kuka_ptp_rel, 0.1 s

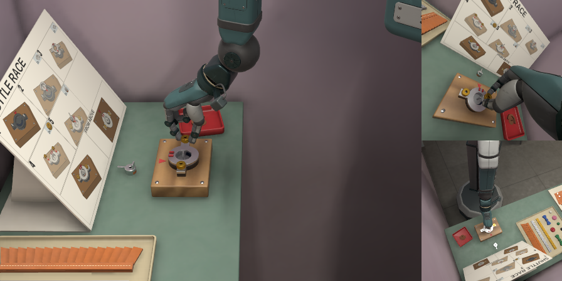R joints -19 82 96 -34 0, 534 182 92, 0 0 -100, 95 32 0, 5, tips 15 33 124, 16 62 125, 6 45 62. Torso joints 937. Base. Camera -212 913 861, 54 -59 -60, -75 -65 -4

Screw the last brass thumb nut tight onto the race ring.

PTP_REL {A1 0.73, A2 0.98, A3 -1.80, A4 0.89, A5 0.09}
GRIP(0.0)
